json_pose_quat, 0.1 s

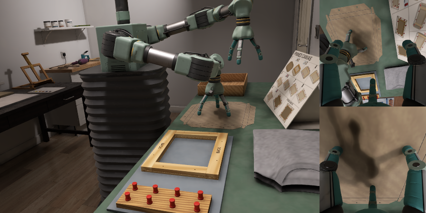R 446 9 13, 0 0 -100, -76 65 0, 142, tips 0 -83 146, 72 40 147, -72 41 146. L 578 10 265, 0 0 -100, 98 21 0, 142, tips 0 82 147, 71 -41 147, -71 -41 147. Base. Camera 440 -1264 441, -20 93 -29, 98 19 -8
{"right": {"position": [0.446, 0.009, 0.013], "rotation": [0.002, 0.419, -0.908, 0.001], "gripper": 0.142, "thumb": [0.000, -0.083, 0.146], "index": [0.072, 0.040, 0.147], "middle": [-0.072, 0.041, 0.146]}, "left": {"position": [0.578, 0.010, 0.265], "rotation": [0.002, 0.630, 0.776, 0.000], "gripper": 0.142, "thumb": [0.000, 0.082, 0.147], "index": [0.071, -0.041, 0.147], "middle": [-0.071, -0.041, 0.147]}, "base": [0.000, 0.000, 0.000]}

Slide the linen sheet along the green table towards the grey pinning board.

{"right": {"position": [0.444, -0.002, 0.050], "rotation": [0.002, 0.431, -0.902, 0.001], "thumb": [0.000, -0.082, 0.147], "index": [0.071, 0.033, 0.148], "middle": [-0.068, 0.038, 0.148]}, "left": {"position": [0.579, 0.009, 0.264], "rotation": [0.001, 0.578, 0.816, 0.000]}, "base": [0.000, 0.000, -0.001]}
